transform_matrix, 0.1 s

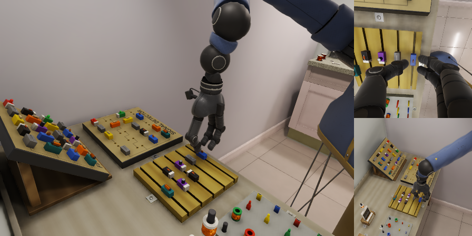R 609 51 850, 0 1 -100, -69 -73 0, 21, tips 0 -22 176, 15 21 178, -15 21 178. Base. Camera 667 663 1261, 4 -88 -47, -99 -8 7
matrix: 0.727 -0.687 0.000 0.609 -0.687 -0.727 0.007 0.051 -0.005 -0.005 -1.000 0.850; gripper: 0.021; thumb: 0.000 -0.022 0.176; index: 0.015 0.021 0.178; middle: -0.015 0.021 0.178
base: 0.000 0.000 0.000

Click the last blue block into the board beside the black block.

matrix: 0.722 -0.692 0.000 0.609 -0.692 -0.722 0.008 0.052 -0.006 -0.005 -1.000 0.838
